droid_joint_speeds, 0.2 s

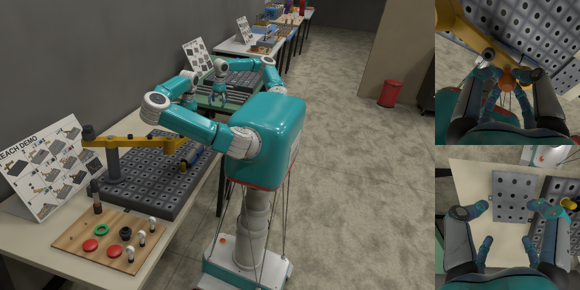R joints 84 83 -65 119 105 -92 -1, 395 -315 179, 0 1 -100, 54 84 1, 80, tips 0 -47 123, 47 0 123, 0 47 123, -47 0 123. L joints 104 46 -69 112 -70 93 83, 362 84 220, 0 -1 -100, 99 -12 0, 22, tips 0 18 123, 18 0 122, 0 -18 123, -17 0 123. Torso joints 380. Base. Camera -277 1207 868, 34 -79 -50, -90 -43 7

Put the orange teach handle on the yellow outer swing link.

[-0.01, 0.00, 0.00, 0.00, -0.01, 0.01, 0.00, 0.36, 0.000, 0.000, 0.000, 0.000, 0.000, 0.000, 0.000, 0.000, 0.000, 0.000, 0.000, 0.000, -0.13, -0.05, 0.16, 0.01, -0.09, 0.11, -2.02, 0.95, 0.000, 0.000, 0.000, 0.000, 0.000, 0.000, 0.000, 0.000, 0.000, 0.000, 0.000, 0.000, 0.004, 0.000, 0.000, 0.00]
